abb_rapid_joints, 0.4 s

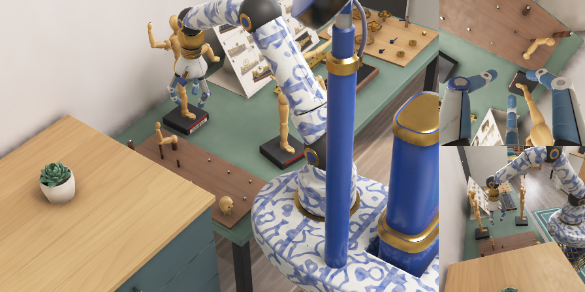R joints 13 34 0 87 7 56 -13, 595 -92 935, 6 9 -99, 100 -7 5, 58, tips 0 -37 147, 32 18 146, -32 18 147. Torso joints 510. Base. Camera -543 1024 2121, 52 -55 -65, -77 -63 -8
MoveAbsJ [12.6,33.9,-0.2,87.3,7.1,55.8,-12.6], vmax, fine, tool0;
g_MoveTo 57.6;
Set_thumb [0.0,-37.0,146.6];
Set_index [31.7,18.5,146.4];
Set_middle [-31.8,18.4,146.5];
Set_torso [510.2];
Set_base [0.0,0.0,0.0];

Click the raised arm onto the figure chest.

MoveAbsJ [7.1,47.4,0.6,76.5,5.8,51.8,-9.2], vmax, fine, tool0;
g_MoveTo 57.9;
Set_thumb [0.0,-37.7,146.5];
Set_index [31.8,18.0,146.3];
Set_middle [-32.1,18.9,146.5];
